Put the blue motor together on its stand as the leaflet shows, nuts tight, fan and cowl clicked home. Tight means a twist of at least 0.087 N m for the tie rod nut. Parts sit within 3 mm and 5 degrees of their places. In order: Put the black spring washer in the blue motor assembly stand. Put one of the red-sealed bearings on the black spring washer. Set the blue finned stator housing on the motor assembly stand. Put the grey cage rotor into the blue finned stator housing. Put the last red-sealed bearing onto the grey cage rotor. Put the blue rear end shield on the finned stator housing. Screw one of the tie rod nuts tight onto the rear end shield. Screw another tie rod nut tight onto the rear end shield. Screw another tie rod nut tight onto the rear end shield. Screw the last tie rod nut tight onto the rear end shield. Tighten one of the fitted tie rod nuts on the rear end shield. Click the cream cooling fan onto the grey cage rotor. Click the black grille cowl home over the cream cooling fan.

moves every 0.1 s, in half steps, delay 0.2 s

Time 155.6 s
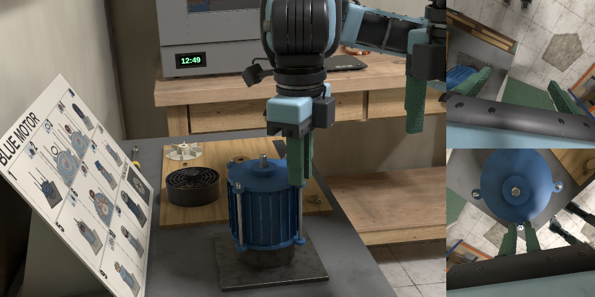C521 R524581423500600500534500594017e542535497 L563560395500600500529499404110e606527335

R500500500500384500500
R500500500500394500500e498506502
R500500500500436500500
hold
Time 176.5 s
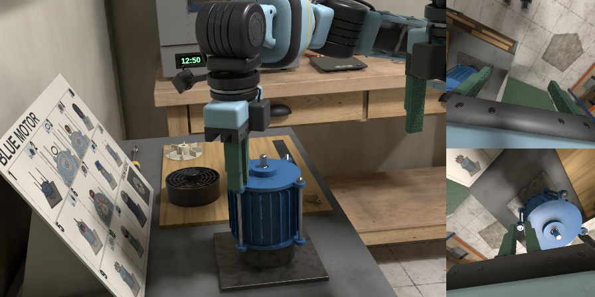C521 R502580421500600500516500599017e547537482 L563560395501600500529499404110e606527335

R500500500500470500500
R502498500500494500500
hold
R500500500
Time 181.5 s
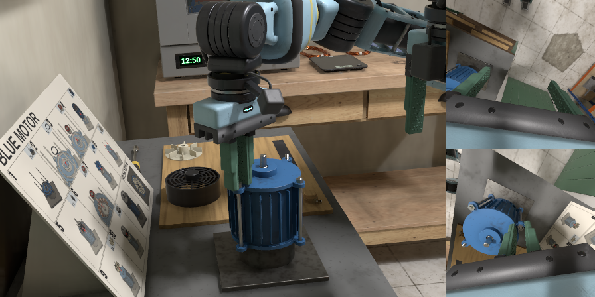C521 R502581421500600500443500418017e548533482 L563560395501600500529499404110e606527335

R500500500502384500500
R500500500502384500500
R500500500500382500500e498502498
R500500502500382500500
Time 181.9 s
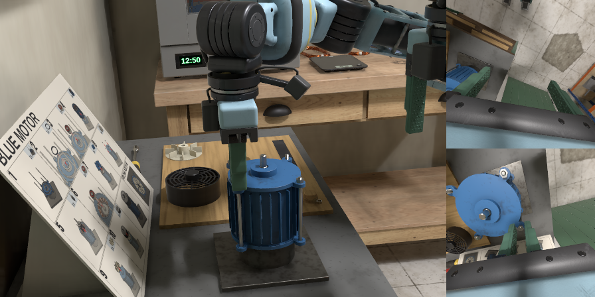C521 R502580421500600500526500403017e548534482 L563560395501600500529499404110e606527335

R500500500502384500500
R500502500502384500500
R500500498500384500500e498504498
R500500500500384500500
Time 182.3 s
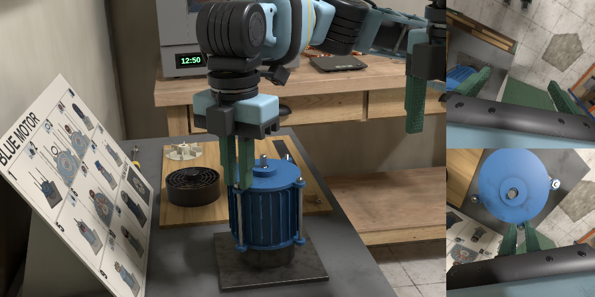C521 R502581421501600500591500458017e547536482 L563560395500600500529499404110e606528336

R500500500500384500500
R500502500502384500500e502504500
R500500500500384500500
R502500500500382500500
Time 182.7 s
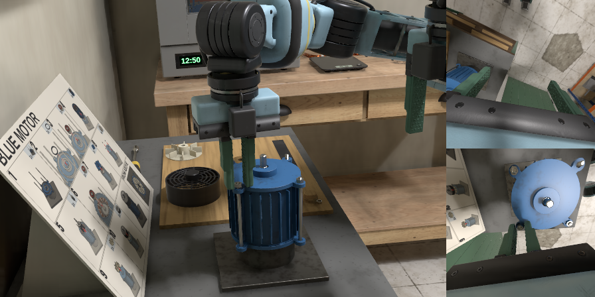C521 R502581421501600500591500542017e547537482 L563560395501600500529499404110e606527335

R500500500500382500500e500500500
R500500500500384500500
R500500500500384500500
R500502500500402500500
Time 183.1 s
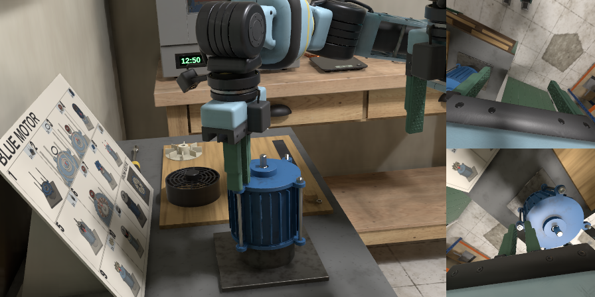C521 R502581421501600500525500597017e547537483 L563560395500600500529499404110e607527335

R500500500500446500500
hold
R500500500
hold
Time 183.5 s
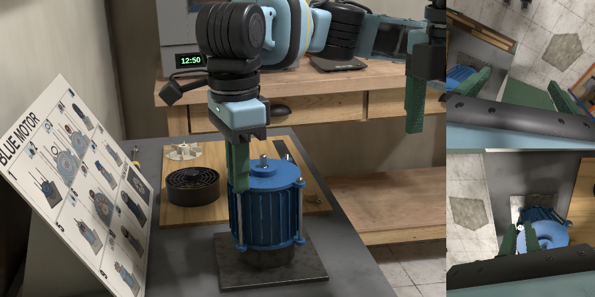C521 R502581421501600500469501595017e546538483 L563560395501600500529499404110e606527335

R500500500500500500491
hold
hold
hold
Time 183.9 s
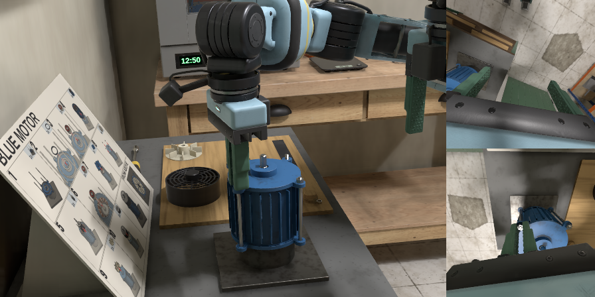C521 R502581421501600500469501595010e546538483 L563560395501600500529499404110e607527335

R500500500500518500497
R500500500500564500500e502494502
R500500500500600500500
R500500500500614500500
R500500500500616500500e502494498
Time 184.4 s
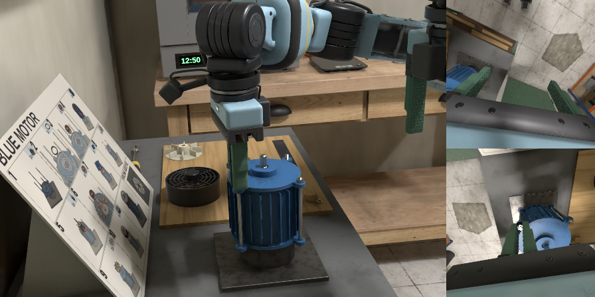C521 R502581421501600500500500600010e547537483 L563560395501600500529499404110e606527335

R500500500500616500500
R500500502500616500500
R500500502500618500500e502490502
R500500502500618500500
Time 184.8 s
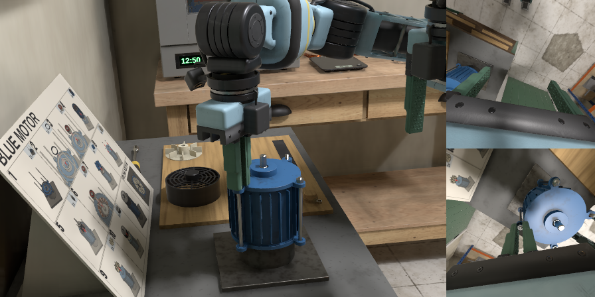C521 R502581421501600499576500565010e547537483 L563560395501600500529499404110e607527335

R500500502500616500500
R500500502500616500500
R500500502500616500500e502494500
R502500502500616500500
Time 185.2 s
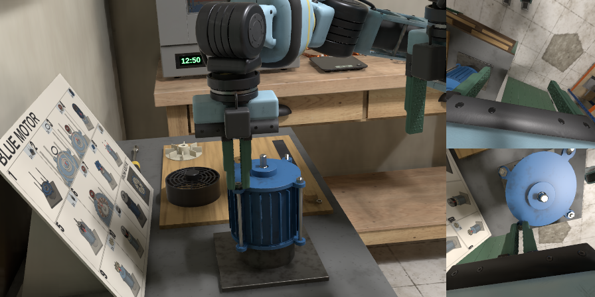C521 R502581421500600499599500483010e547536483 L563560395501600500529499404110e606527335

R502500502500616498500
R502500502500616498500e503492497
R502500502500616500500
R502498502500616500500
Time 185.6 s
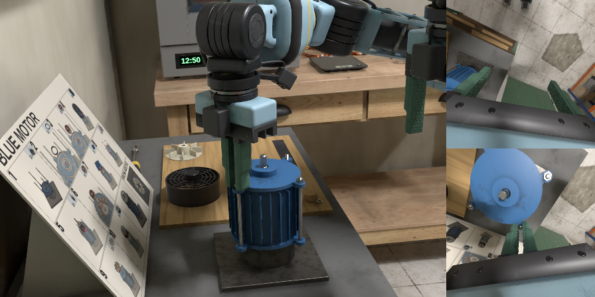C521 R502581421500600499550499414010e548534482 L563560395501600500529499404110e606527335

R502498502500616498500
R504498501500616498500e503492497
R504498499500618500500
R502498500500618500500
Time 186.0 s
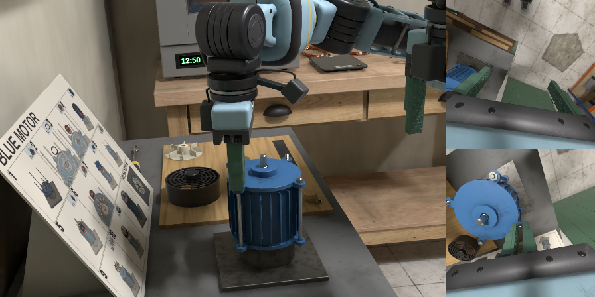C521 R502581421500600500466500406010e548533482 L563560395501600500529499404110e606527335

R502498500498616500500e502490502
R502498500498616500500
R502498500500616500500
R502498498500598500500e505494495
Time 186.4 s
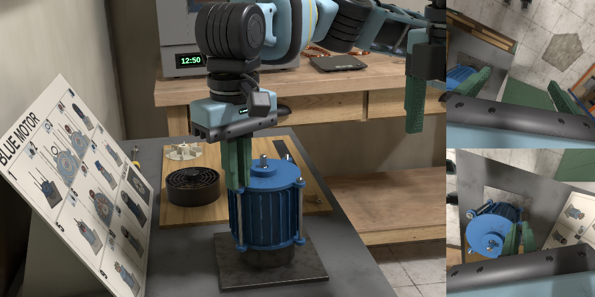C521 R502581421500600500406500466010e549532482 L563560395501600500529499404110e606527335

R502498498500554500500
hold
hold
hold
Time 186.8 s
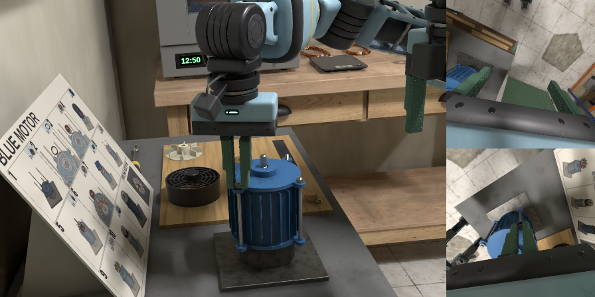C521 R502581421501600500402500522010e549531481 L563560395501600500529499404110e606527335

R500498498498500500507
hold
hold
hold
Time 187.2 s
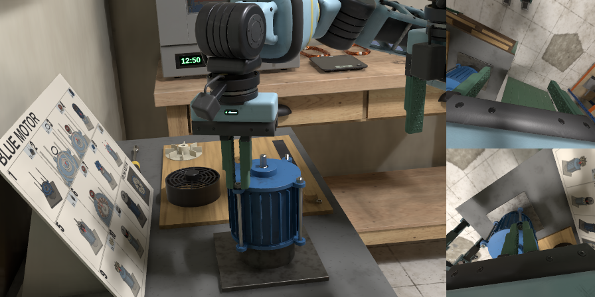C521 R502581421500600499402501522017e549531482 L563560395501600500529499404110e607527335

R500500502500480500500
R500500502502436500500
R500502500502400500500e502504500
R500502498500386500500
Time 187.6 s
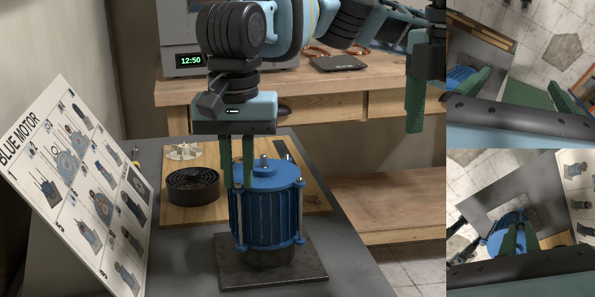C521 R502581421500600500400500500017e549531482 L563560395501600500529499404110e606527335

R500500500500384500500
R500500502500384500500
R500500500500384500500e498502498
R500500500502384500500
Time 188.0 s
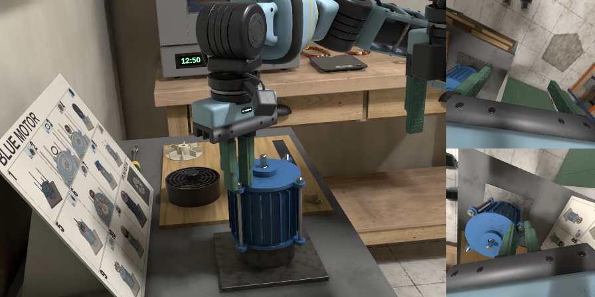C521 R502581421500600499434500425017e548533483 L563560395501600500529499404110e606527335

R500500500502384500500
R500502500500384500500
R498500500500382500500e500500502
R500500500500382500500
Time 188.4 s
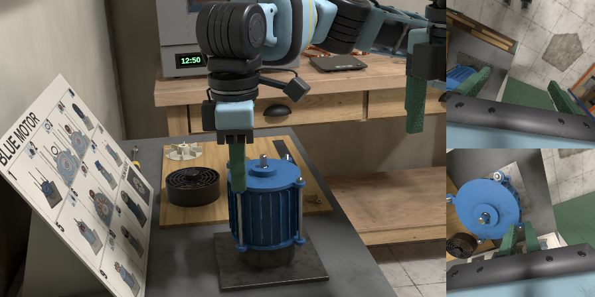C521 R502581421500600500515499401017e548534482 L563560395501600500529499404110e607527335

R502498500500384500500
R500500500502384500500
R500500500502384500500
R500502500500384500500e498502500
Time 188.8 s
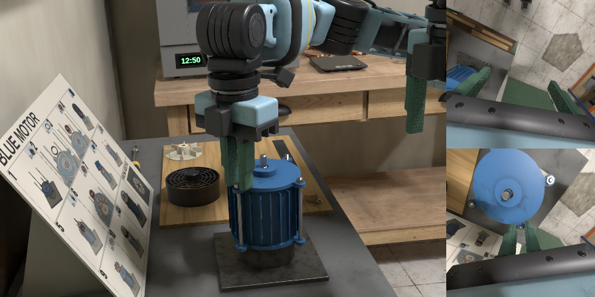C521 R502581421500600500586499449017e547535482 L563560395501600500529499404110e606527335

R500500500500384500500
R500498500500384500500
R500500500500384500500e498504500
R500502500500384500500
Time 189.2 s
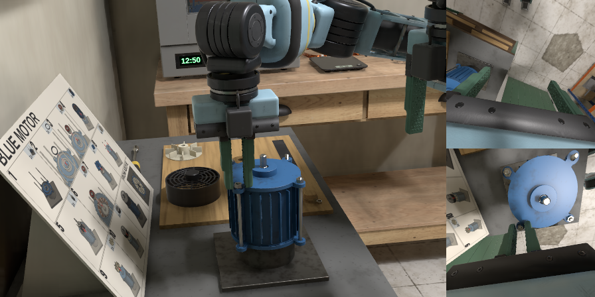C521 R502581421501600500595500533017e547537482 L563560395501600500529499404110e606527335

R500500500500382500500
R500500500500382500500e500500502
R500500500500384500500
R500500500500384500500
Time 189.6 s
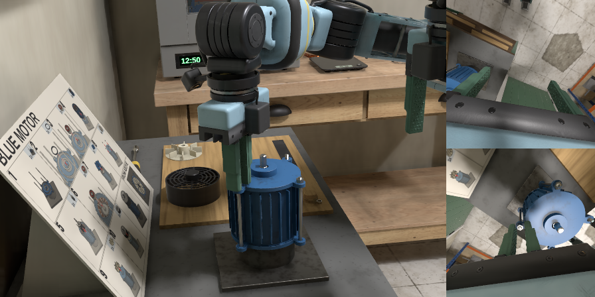C521 R502581421501600500535500594017e547537483 L563560395501600500529499404110e606527335

R500502500500402500500
R500500500500446502500
hold
hold
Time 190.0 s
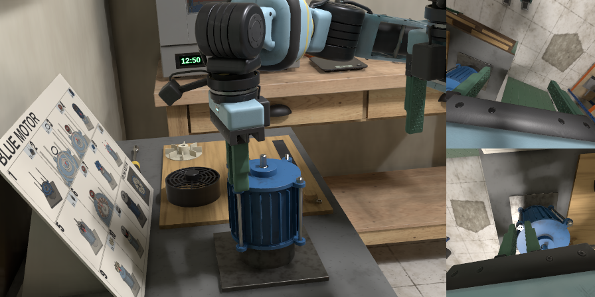C521 R502581421500600500470500595017e546538483 L563560395501600500529499404110e606527335

hold
R500500500500500500491
hold
hold
hold
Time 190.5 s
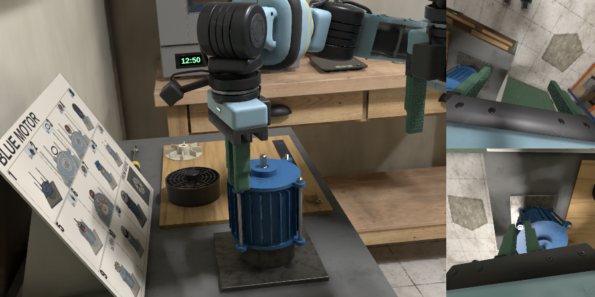C521 R502581421500600500469500595010e546538483 L563560395501600500529499404110e606527335

R500500500500518498500
R500500500500562500497e504490499
R500500500500600500500
R500500500500614500500
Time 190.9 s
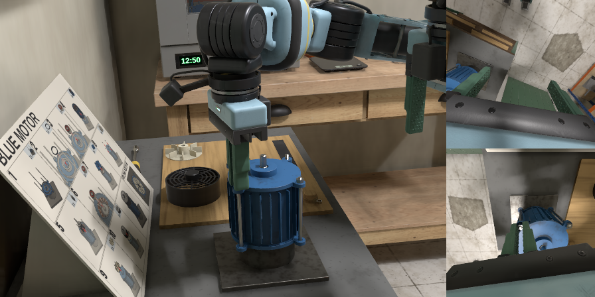C521 R502581421501600500480501598010e547537483 L563560395501600500529499404110e606527335

R498500500500616500500
R498500500500618500500e503494497
R500500502500618500500
R500500502500616500500
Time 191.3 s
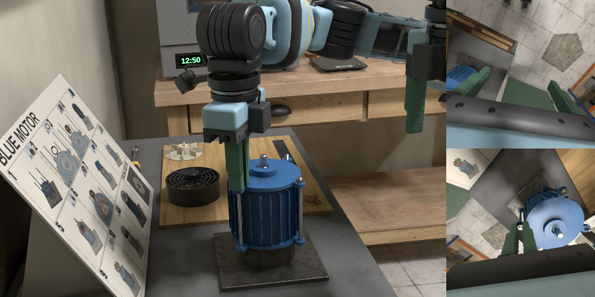C521 R502581421500600500560500580010e547537482 L563560395501600500529499404110e606527335

R500500502500616500500
R500500502500616500500e502494502
R500500502500616500500
R500500502500616500500
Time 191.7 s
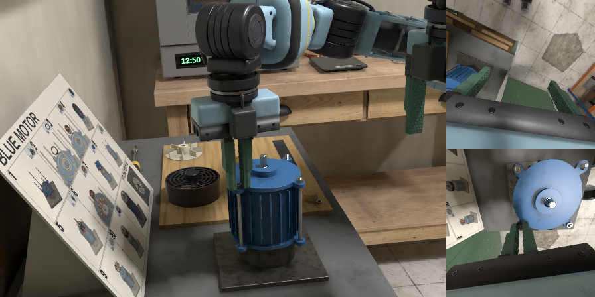C521 R502581421500600499600500505010e547536482 L563560395501600500529499404110e606527335

R502500502500616500500e502492500
R502500502500616500500
R502500502500616500500
R502500502500616498500e504492499
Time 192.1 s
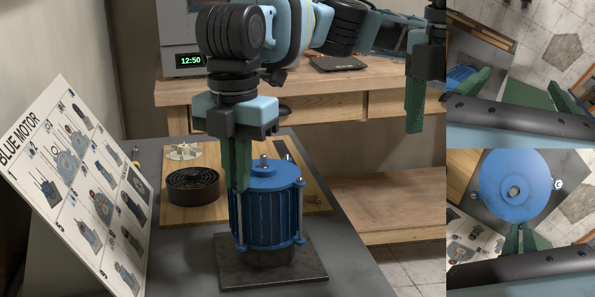C521 R502581421500600499568500427010e548535482 L563560395501600500529499404110e606527335

R502500502500616498500
R504500501500616500500
R504500501500616500500
R504500499500616500500e505490497
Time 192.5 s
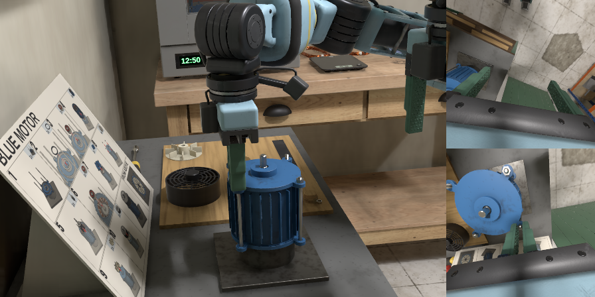C521 R502581421500600500488500401010e548534482 L563560395501600500529499404110e606527335

R504500499500616500500
R502500500498616500500
R502500500498616498500
R502500498498616498500e505490497
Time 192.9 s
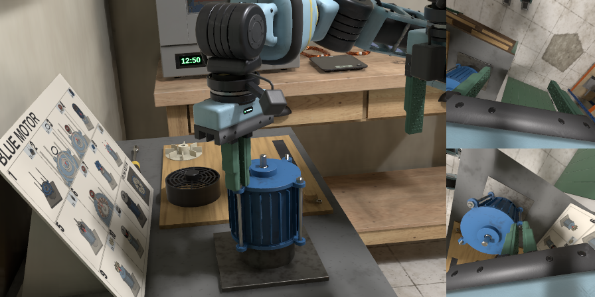C521 R502581421500600500416500445010e548532482 L563560395501600500529499404110e606527335

R502498498500598500500
R502498498500554500500
hold
hold
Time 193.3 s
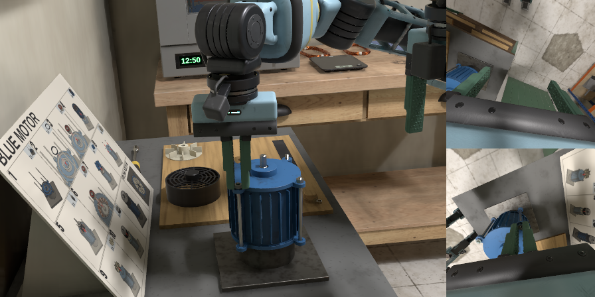C521 R502581421501600500402501518010e549531481 L563560395501600500529499404110e606527335

R500498498500500500507
hold
hold
hold
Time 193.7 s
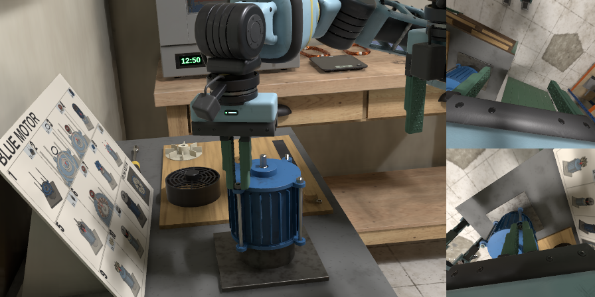C521 R502581421501600500402501521017e549531481 L563560395501600500529499404110e607527335

R500502502500496500500
R500502502500460500500
R500500500500414500500
R500500500500390500500
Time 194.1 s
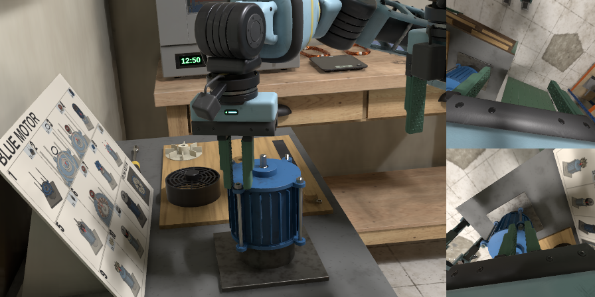C521 R502581421501600500401501516017e549531482 L563560395501600500529499404110e607527335

R500500500500384500500e498502502
R500500500500384500500
R500500500500384500500
R500500500500384500500
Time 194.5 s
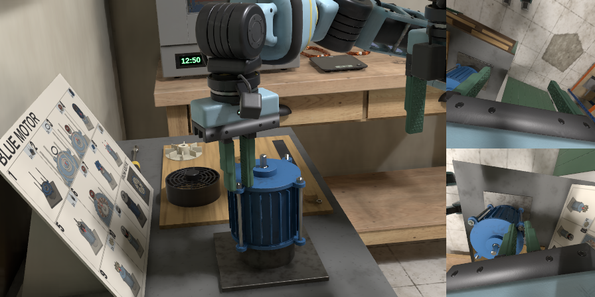C521 R502581421500600500420500440017e548532482 L563560395501600500529499404110e606527335

R498500500500384500500e498506500
R500502500502384500500
R500500500502384500500
R500500500500382500500e498502500
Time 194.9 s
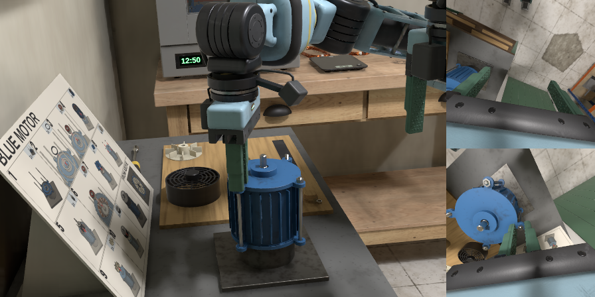C521 R502581421500600499495499400017e548534482 L563560395501600500529499404110e606527335

R500500500500382500500
R500500500500384500500
R502500500500384500500e498502500
R500500500500384500500
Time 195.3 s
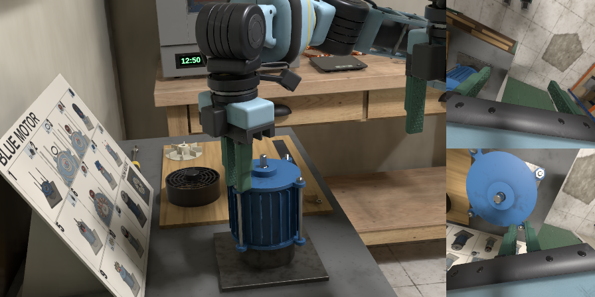C521 R502581421500600500573499432017e547535483 L563560395501600500529499404110e606527335

R500500500502384500500
R500500500502384500500
R500502500500384500500e499502504
R500500500500384500500
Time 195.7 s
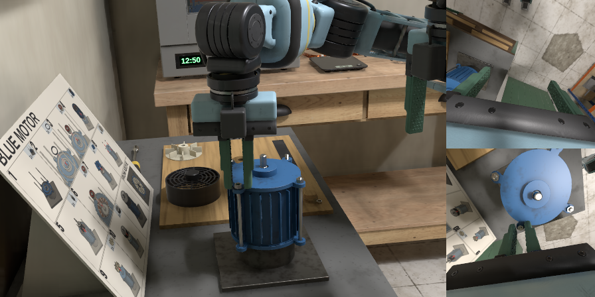C521 R502581421501600500599499512017e547537482 L563560395500600500529499404110e606528336

R500500500500384500500
R500502500500382500500e498504500
R500500500500382500500
R500498500500384500500
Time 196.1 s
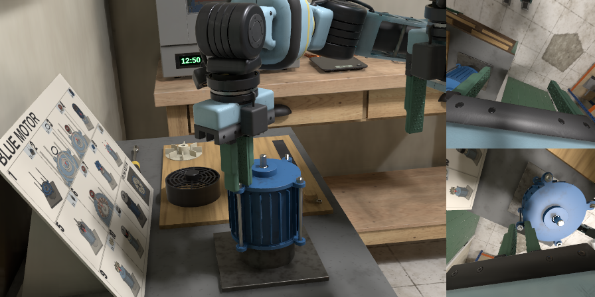C521 R502581421501600500555500584017e547537483 L563560395501600500529499404110e606527335

R500500500500388500500e500500502
R500500500500422500500
R500500500500468500500
hold
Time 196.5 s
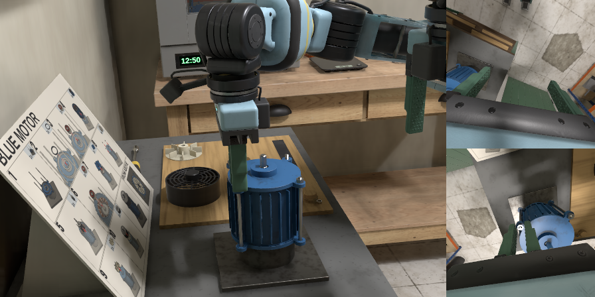C521 R502581421501600500475500597017e547537483 L563560395500600500529499404110e606527335

hold
R500500500500500500484
hold
hold
